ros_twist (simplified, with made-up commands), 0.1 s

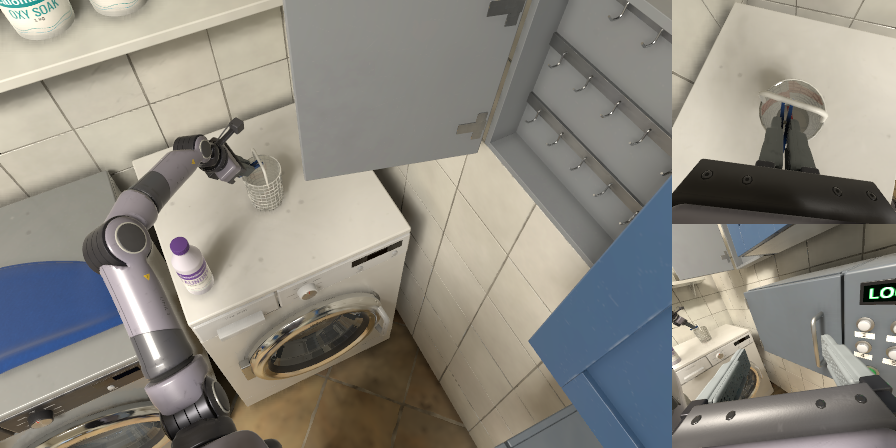R 289 -336 264, 71 70 -7, 70 -72 -5, 94. L 315 778 153, 50 24 -83, 18 -97 -17, 10. Camera 193 -30 1136, 21 49 -85, 90 -43 -2

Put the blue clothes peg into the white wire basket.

right_twist: {linear: {x: 0.000, y: 0.000, z: 0.000}, angular: {x: 0.00, y: 0.00, z: 0.00}}
right_gripper: {position: 0.094}
left_twist: {linear: {x: 0.037, y: 0.015, z: -0.010}, angular: {x: 0.07, y: -0.20, z: -0.05}}
left_gripper: {position: 0.000}
